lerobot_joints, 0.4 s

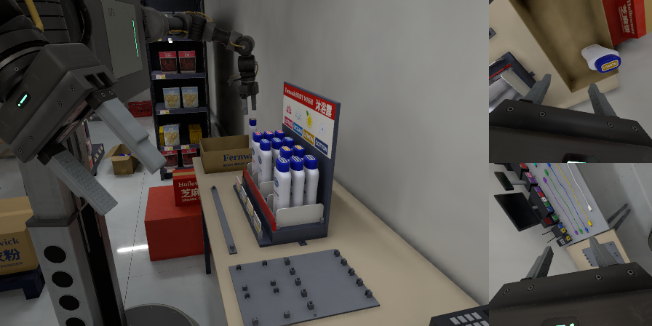R joints 94 117 -72 143 -73 -9 38, 312 -563 475, 63 -14 -77, -75 16 -64, 70. L joints 97 72 -119 80 -66 4 70, 450 633 273, 6 2 -100, 48 88 5, 72. Torso joints 915. Base. Camera 430 -843 607, -1 93 -38, 100 0 -1
{"right_j1.pos": 93.9, "right_j2.pos": 116.8, "right_j3.pos": -72.3, "right_j4.pos": 142.7, "right_j5.pos": -72.9, "right_j6.pos": -9.1, "right_j7.pos": 37.8, "right_grip.pos": 64, "left_j1.pos": 97.2, "left_j2.pos": 72.2, "left_j3.pos": -118.5, "left_j4.pos": 79.7, "left_j5.pos": -65.8, "left_j6.pos": 4.1, "left_j7.pos": 69.8, "left_grip.pos": 66, "t1.pos": 914.6, "forward.pos": 0.0, "left.pos": 0.0, "turn_left.pos": 0.0}

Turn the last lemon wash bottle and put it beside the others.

{"right_j1.pos": 94.2, "right_j2.pos": 117.0, "right_j3.pos": -74.2, "right_j4.pos": 142.5, "right_j5.pos": -71.9, "right_j6.pos": -10.2, "right_j7.pos": 37.1, "right_grip.pos": 64, "left_j1.pos": 86.2, "left_j2.pos": 63.5, "left_j3.pos": -118.5, "left_j4.pos": 45.8, "left_j5.pos": -62.6, "left_j6.pos": 20.7, "left_j7.pos": 76.6, "left_grip.pos": 66, "t1.pos": 920.3, "forward.pos": 0.0, "left.pos": 0.0, "turn_left.pos": 0.0}
